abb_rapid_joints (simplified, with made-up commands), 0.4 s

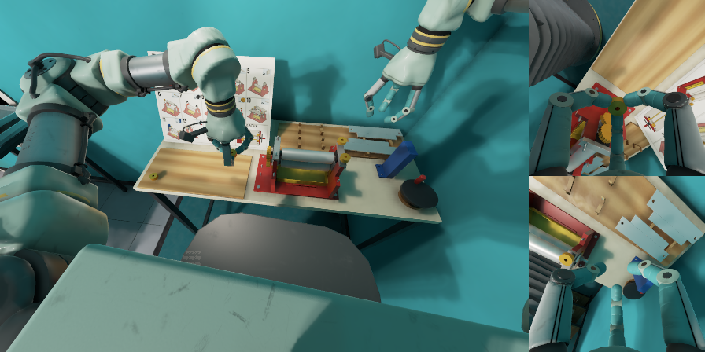R joints 121 32 -118 81 -95 102 -86, 558 -225 214, 0 0 -100, 11 -99 0, 37, tips 0 -26 147, 23 13 146, -23 13 147. L joints 92 40 -80 124 -125 123 114, 400 158 136, 0 1 -100, 31 95 1, 20, tips 0 19 132, 14 -8 132, -17 -9 132. Torso joints 307. Base. Camera 97 13 510, 56 10 -83, 18 -98 0
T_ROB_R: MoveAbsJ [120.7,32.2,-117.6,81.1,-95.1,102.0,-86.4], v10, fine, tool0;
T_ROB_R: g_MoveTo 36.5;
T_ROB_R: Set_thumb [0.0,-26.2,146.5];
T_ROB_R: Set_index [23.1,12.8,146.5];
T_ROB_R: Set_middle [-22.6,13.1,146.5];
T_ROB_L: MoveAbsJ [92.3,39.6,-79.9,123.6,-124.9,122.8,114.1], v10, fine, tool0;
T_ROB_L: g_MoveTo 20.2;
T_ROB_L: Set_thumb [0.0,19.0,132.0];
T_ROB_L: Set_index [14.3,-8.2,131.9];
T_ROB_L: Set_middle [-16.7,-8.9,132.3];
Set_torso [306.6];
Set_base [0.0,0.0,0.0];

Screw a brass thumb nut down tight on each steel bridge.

T_ROB_R: MoveAbsJ [120.9,31.1,-115.4,90.1,-94.3,98.8,-118.9], v150, fine, tool0;
T_ROB_R: g_MoveTo 36.6;
T_ROB_R: Set_thumb [0.0,-26.3,146.2];
T_ROB_R: Set_index [23.5,12.9,146.6];
T_ROB_R: Set_middle [-22.9,13.2,146.7];
T_ROB_L: MoveAbsJ [93.9,21.4,-74.3,110.1,-129.1,132.4,149.4], v300, fine, tool0;
T_ROB_L: g_MoveTo 5.3;
T_ROB_L: Set_thumb [0.0,15.8,130.2];
T_ROB_L: Set_index [7.7,-5.0,128.0];
T_ROB_L: Set_middle [-10.4,-5.9,129.0];
Set_base [0.1,-0.1,0.0];
